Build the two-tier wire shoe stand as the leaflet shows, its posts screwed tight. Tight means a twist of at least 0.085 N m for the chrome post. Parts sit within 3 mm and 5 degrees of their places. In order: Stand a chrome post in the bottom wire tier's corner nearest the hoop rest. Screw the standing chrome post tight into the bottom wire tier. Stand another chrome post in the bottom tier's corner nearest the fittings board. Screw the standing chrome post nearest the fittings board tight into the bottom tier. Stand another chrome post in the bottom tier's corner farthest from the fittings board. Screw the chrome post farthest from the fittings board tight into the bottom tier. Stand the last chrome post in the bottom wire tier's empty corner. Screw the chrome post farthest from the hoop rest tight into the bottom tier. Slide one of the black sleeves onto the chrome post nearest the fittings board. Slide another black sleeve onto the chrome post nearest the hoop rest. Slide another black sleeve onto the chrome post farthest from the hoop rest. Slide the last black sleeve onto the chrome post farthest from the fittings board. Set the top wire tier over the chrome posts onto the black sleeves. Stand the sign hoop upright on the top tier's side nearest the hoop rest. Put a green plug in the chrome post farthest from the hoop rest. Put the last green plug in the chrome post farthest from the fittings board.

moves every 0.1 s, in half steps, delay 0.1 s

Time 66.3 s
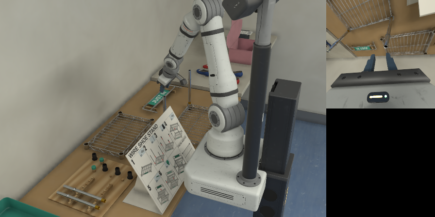C531 R492725678480587544436523426031e535603599

R503510497472528487500
R502514494465530489500
R501514493462530492500
R499516492461528496500
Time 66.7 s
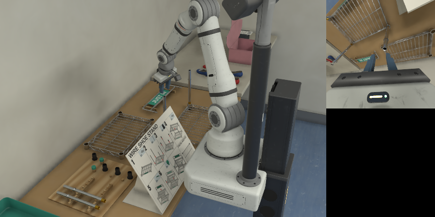C531 R492727677495596529425516435031e531606603

R498524490463526498500
R498550493472520500500
R498572496482512500500
R500570497492506501500
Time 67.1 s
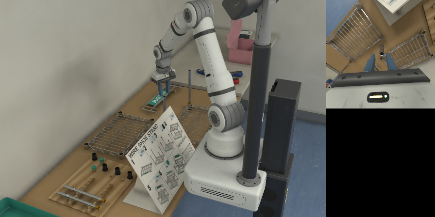C531 R492733676500600504415502448031e527611614

R501552498497502500500
R501526498
hold
R500500500
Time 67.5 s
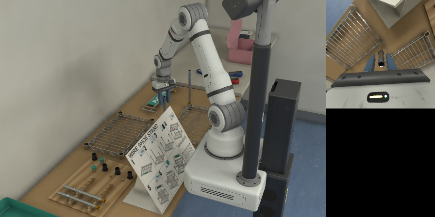C531 R492745675500600500413500450031e523616621

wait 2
R500500500500500500478
R499500502500506500500
R497500500500540500500
R498500499500576500500
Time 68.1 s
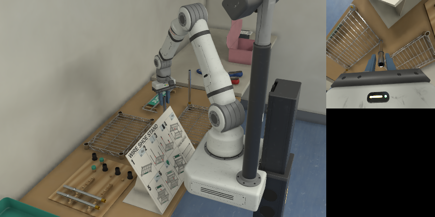C531 R492745675500600500412500452023e523616621

R500500500500596500500
R500500500500600503500
R500500500500600503494
R500500500500600500500
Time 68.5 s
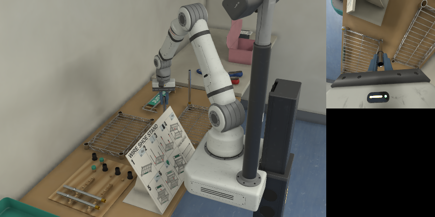C531 R492745675500600500401500512015e523616621

R497500500500602500500
R497500500500602503500
R497500500500600503500
R497500500500600503500
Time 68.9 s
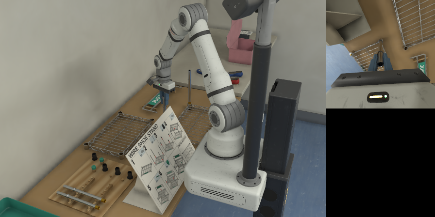C531 R492745675500600500435500576015e523617621

R496500502502600501500
R496500502502600501500
R497500503502600501500
R497500503502600501500
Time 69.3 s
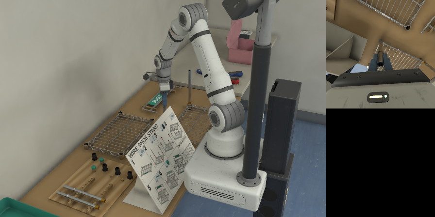C531 R492745675500600500502500600015e523616621

R497500503502602501500
R498500506502594501500
R499500504502560501500
hold
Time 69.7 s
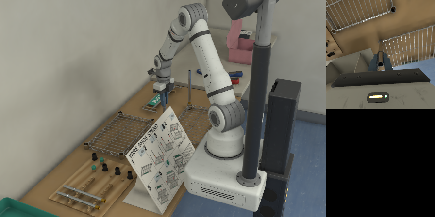C531 R492745675500600500567500574015e523617621

hold
hold
R500500500500500500500
hold
hold
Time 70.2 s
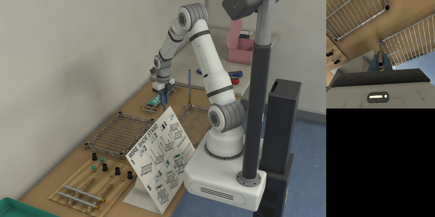C531 R491745675500600500575500566015e523616621

hold
R500500503500496500510
R499500504500486500508
R499500504502448501500
R502500501500410500500
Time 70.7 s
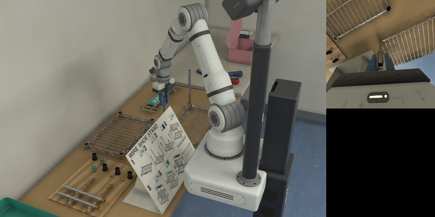C531 R491745675500600500569500573023e523617621

R501498498500390500500
R500498500500386500500
R500500500501386498500
R500500500501386498500
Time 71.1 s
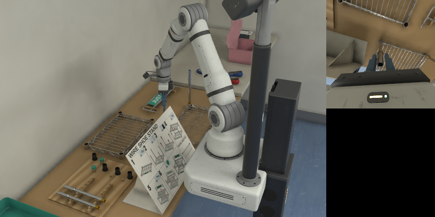C531 R491745675499600500497500600023e523616621

R500500500500386500500
R500500500500386500500
R500500500500386500500
R500500500500386500500
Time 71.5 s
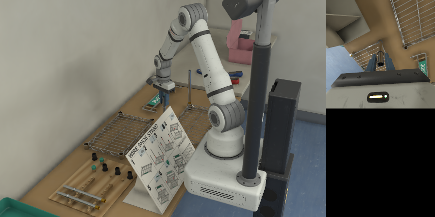C531 R491745675500600500424499565023e523617621

R500498500500386500500
R500500500501386498500
R500500500501386498500
R501500498500386500500
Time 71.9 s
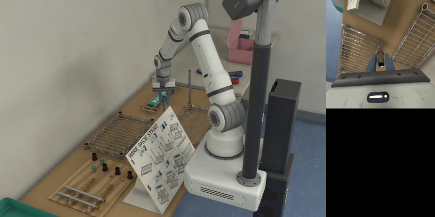C531 R491745675500600500401500487023e523616621

R503498500500386500500
R502498501501386498500
R500500500501386498500
R498502499500386500500
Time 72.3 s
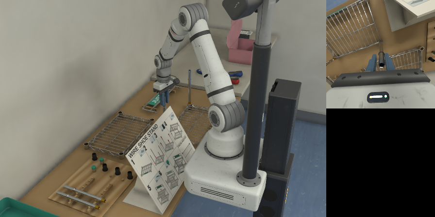C531 R491745675499600501443500418023e523616621

R500500500500386500500
R500498500501386498500
R500498500501386498500
R500500500500386500500
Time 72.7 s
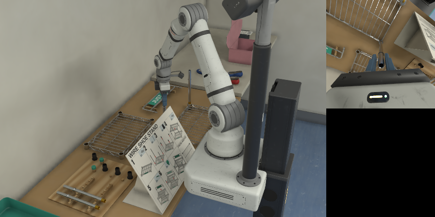C531 R491745675500600500523500403023e523616621

R500500500500386500500
R500500500501386498500
R500500500501386498500
R500500500500386500500
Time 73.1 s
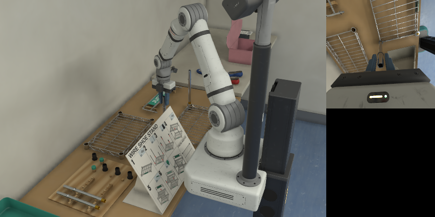C531 R491745675500600500587500451023e523616621

R500500500500386500500
R500500500500392500500
R501500498500432500500
R500500500500474500500
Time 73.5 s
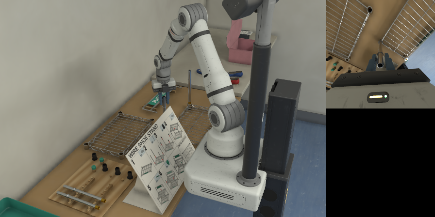C531 R491745675500600500596500527023e523617621

R500498500
hold
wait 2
R502500501500504500486
R500500500500514500500
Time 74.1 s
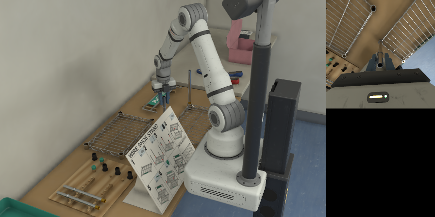C531 R491745675500600500595500532023e523617621

R500500500500548500500
R502500501500584500500
R503500500500604500500
R503500500500606500500
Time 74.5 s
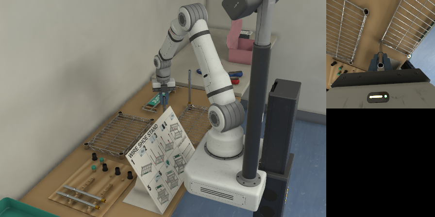C531 R491745675500600500600500499015e523617621

R502500501500606500494
R502500501500608500500
R502500501500608500500
R502500501500606500500
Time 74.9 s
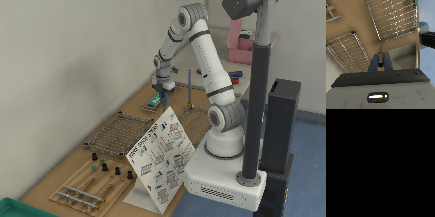C531 R491745675500600500570500429015e523617621

R502500501502606501500
R502500501502606501500
R502500501502606501500
R502500501502608501500
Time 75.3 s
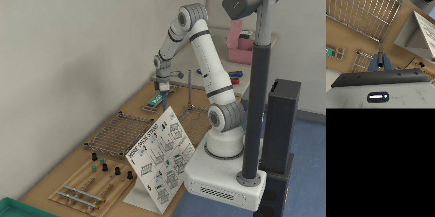C531 R491745675500600500500500400015e523617621

R502500501502608501500
R502500501502606501500
R502500501502606501500
R502500501502606501500
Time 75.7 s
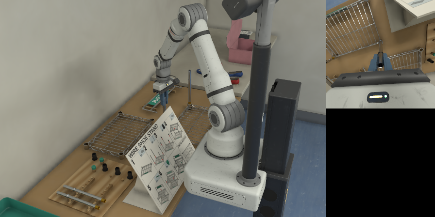C531 R491745675500600500429500429015e523617621

R502500501502606501500
R503500503500608500500
R503500503500608500500
R503500503500606500500
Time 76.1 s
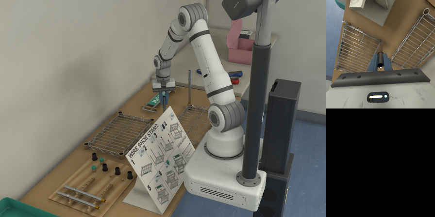C531 R491745675500600500401500489015e523617621

R503500503500606500500
R503500503502606501500
R503500503502606501500
R503500503502608501500
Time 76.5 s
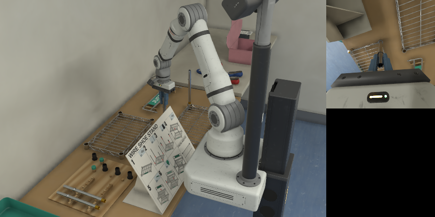C531 R491745675500600500428500570015e523617621

R503500503502608501500
R503500503502606501500
R503500503502606501500
R503500503502606501500
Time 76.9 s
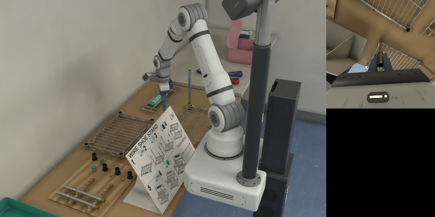C531 R491745675500600500498500600015e523617621

R503500503502608501500
R503500503502600501500
R503500500502564501500
hold
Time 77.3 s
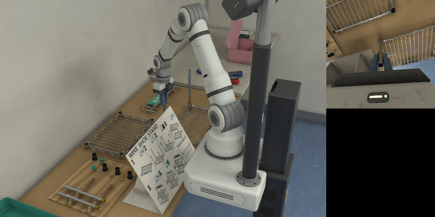C531 R491745675500600500568500573015e523617621

R503500500500504500500
hold
hold
R503500500500496500510
